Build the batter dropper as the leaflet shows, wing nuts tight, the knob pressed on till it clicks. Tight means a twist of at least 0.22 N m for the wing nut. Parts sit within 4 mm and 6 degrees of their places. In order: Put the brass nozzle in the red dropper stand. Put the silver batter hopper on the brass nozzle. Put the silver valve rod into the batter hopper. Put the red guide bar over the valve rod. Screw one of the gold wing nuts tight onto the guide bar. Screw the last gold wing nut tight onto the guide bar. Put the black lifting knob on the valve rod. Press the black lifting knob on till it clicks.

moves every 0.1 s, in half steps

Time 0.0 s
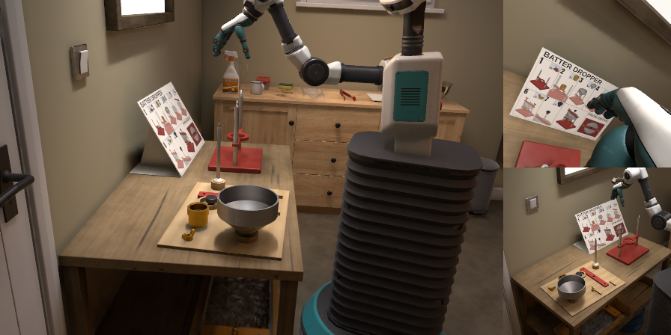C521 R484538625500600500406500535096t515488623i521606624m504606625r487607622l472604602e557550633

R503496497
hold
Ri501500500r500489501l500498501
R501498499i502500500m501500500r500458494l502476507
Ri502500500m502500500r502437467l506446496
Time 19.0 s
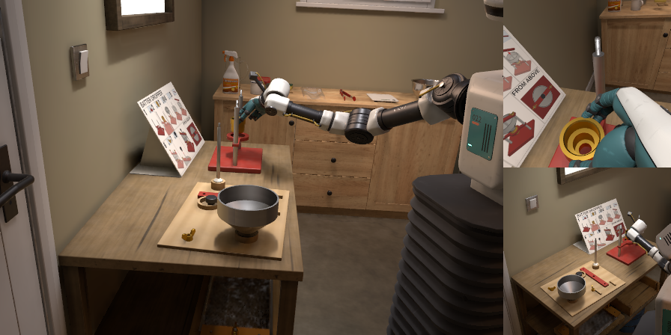C521 R492602654433575503505501600052t513515625i523582626m505581625r490543556l478542551e596588594

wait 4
R505490497
hold
hold
hold
R507494498
R507498498
R507502498
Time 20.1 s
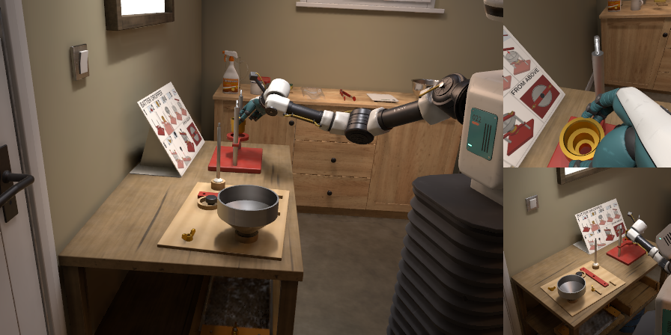C521 R493603654434575503505501600052t513515625i523582626m505581625r490543556l478542551e596588595

R505502497500500500500
R505504497499500499500
R505502497t507545484m501476494
R505502497
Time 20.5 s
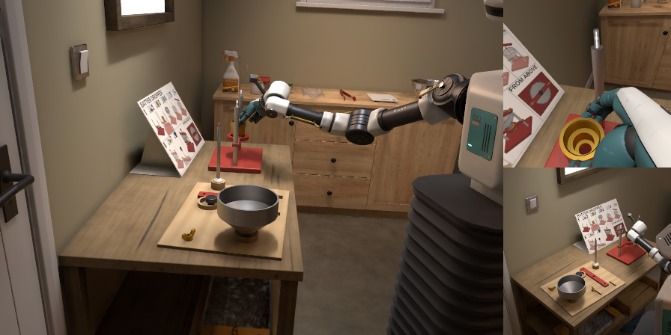C521 R493605654434575502505502600052t513515625i523582626m505582625r490543556l478542551e596588594

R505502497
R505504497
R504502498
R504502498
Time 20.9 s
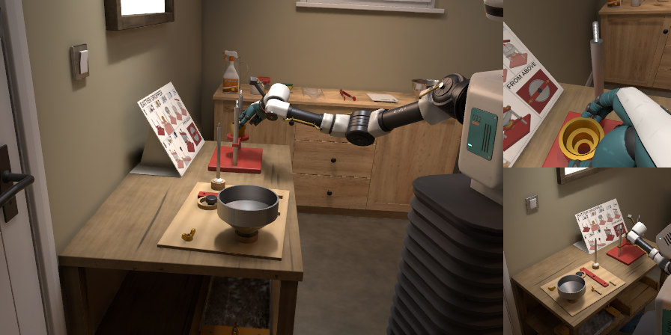C521 R493608654434575502505502600052t514515625i523582626m506581625r490543556l478542551e597589594

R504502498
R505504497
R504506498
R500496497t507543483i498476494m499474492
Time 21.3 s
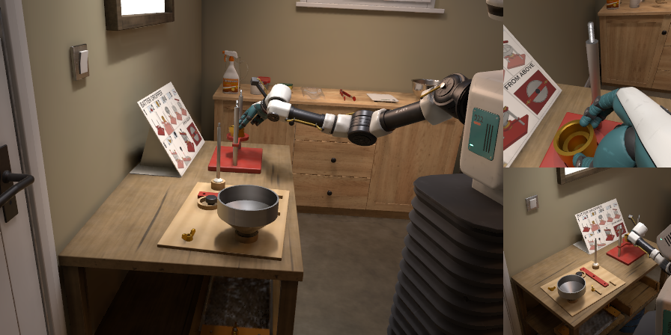C521 R495607654434575503505501600028t510529622i522564623m506578625r490543556l478542551e598589595

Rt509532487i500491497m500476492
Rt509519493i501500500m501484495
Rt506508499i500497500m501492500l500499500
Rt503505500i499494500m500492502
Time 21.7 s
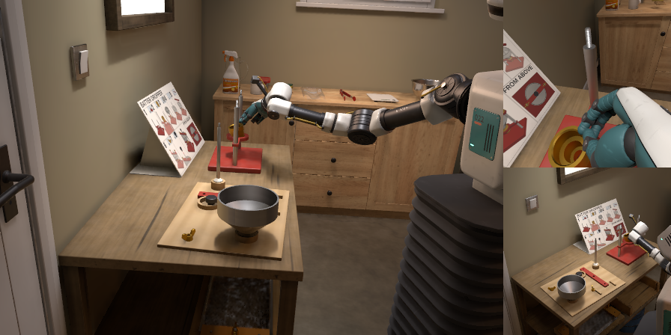C521 R495606655434575503506501600000t515553614i522558621m506559618r490543556l478542551e597589595

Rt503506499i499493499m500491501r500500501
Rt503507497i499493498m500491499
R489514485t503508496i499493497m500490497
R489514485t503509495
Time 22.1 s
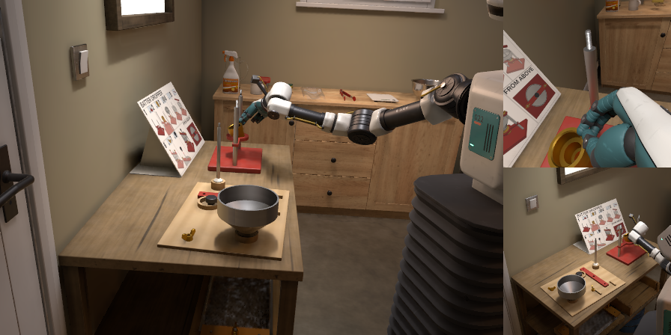C521 R495606655434575504506500600000t515553616i522557622m506559621r490543557l478541551e597589595

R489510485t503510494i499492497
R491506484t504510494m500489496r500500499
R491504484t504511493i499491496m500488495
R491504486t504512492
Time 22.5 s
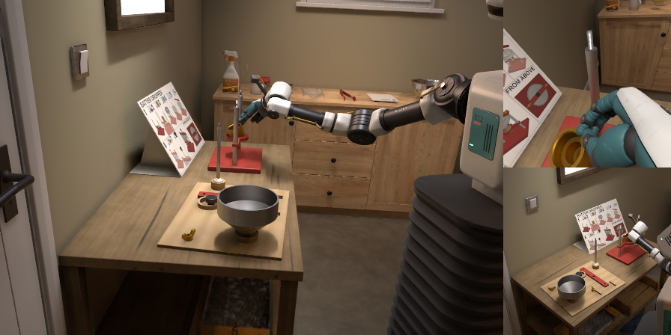C521 R494605655434575503506500600000t516553615i523556622m506558621r490543556l478541551e597589595

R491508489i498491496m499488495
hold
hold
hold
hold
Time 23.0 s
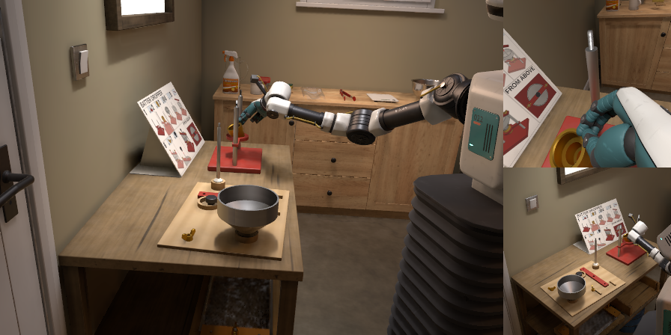C521 R494605655434575503506501600000t516554615i523556622m506558621r490543556l478541551e597589594

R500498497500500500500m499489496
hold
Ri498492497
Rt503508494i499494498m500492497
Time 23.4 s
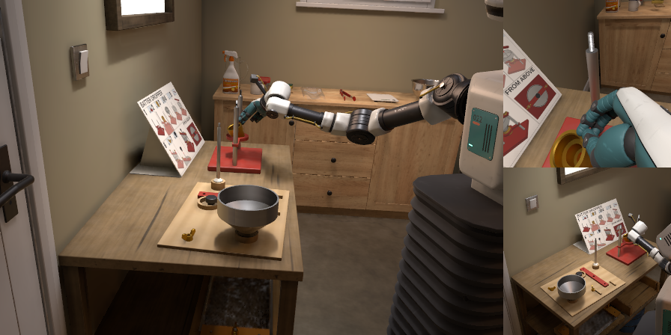C521 R494605655434575504506500600000t516554615i523556622m505556621r490543556l478541551e597588595

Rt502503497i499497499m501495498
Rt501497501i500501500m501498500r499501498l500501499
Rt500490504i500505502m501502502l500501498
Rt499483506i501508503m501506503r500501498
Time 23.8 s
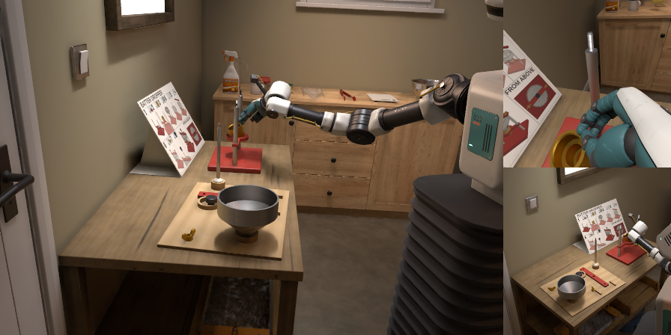C521 R494605655434575504506500600000t516550616i523558623m506556621r490544555l478542550e597588595

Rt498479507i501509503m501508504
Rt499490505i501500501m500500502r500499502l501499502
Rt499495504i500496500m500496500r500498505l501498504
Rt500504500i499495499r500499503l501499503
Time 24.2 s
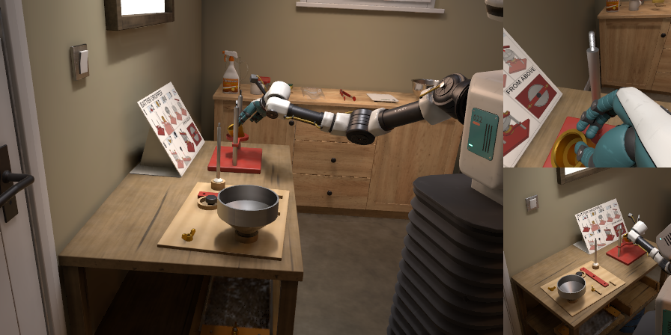C521 R494605655434575504506500600011t516536622i524562626m506562625r490543557l478541551e597588595

R503494497500498497500t500499501i500501500m500500499r500499502
R503486497501498496500t499483503i501516501m500514501r500500502l500500502
R501480496504494490500t499468503i500528501m500528501r500498507l501498506
R500478494505488483500t499467501i500528499m500529500l500499504
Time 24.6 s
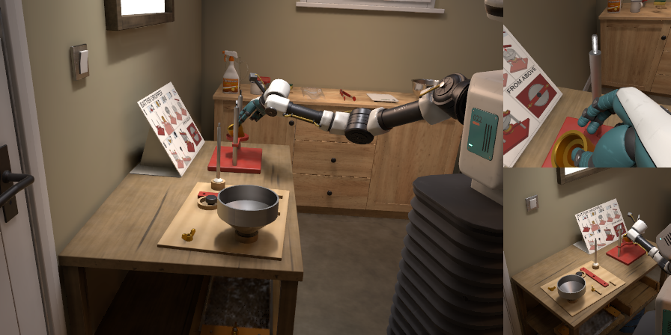C521 R494604655436576503505500600027t515528624i524571626m506569626r490542560l478541554e595587594

R495482493509484475500l500500503
R493488493510482471500i500507499r500500502l500500502
R488492492511482470500
R490492494511482470500
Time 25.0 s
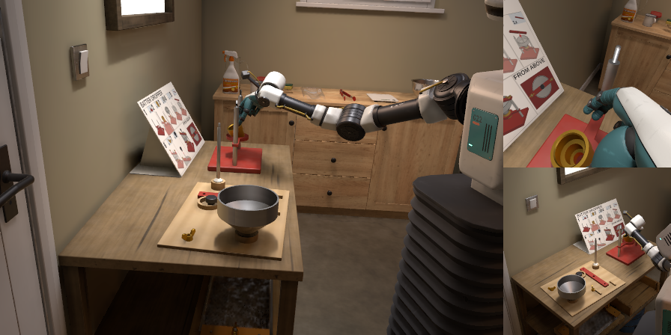C521 R492602654452588501491494599078t515501624i524594625m506593625r490540566l478539559e586583589

R491492492510484474500
R497494492506488481500t500499500i500501500m500501500
R501494496504494490500
hold
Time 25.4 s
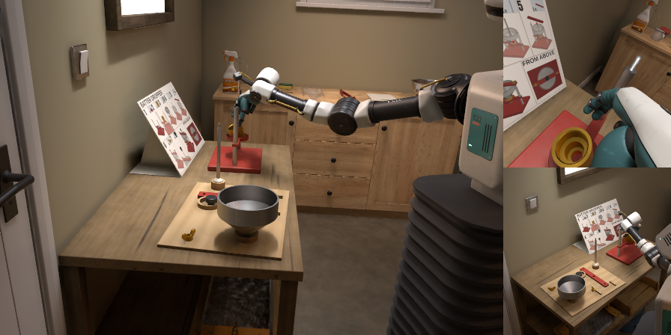C521 R491601653466594502481491598080t514499624i524594625m506594625r490540566l478539559e579577584

R504496498
R504496496500500500500
hold
hold
